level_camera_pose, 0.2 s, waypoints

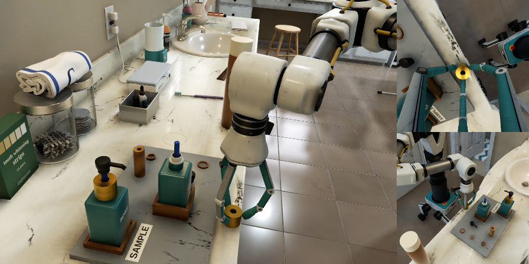R 104 470 463, 0 100 0, 36 0 -93, 37, tips 0 -24 199, 22 13 199, -21 12 199. Base. Camera 497, 4 52 85, 100 -7 0
R526617366500600500536500407037t500500500i500500500m500500500 B500500500

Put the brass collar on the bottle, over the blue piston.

R526617366500600500536500407019t500503500i498498500m502498500
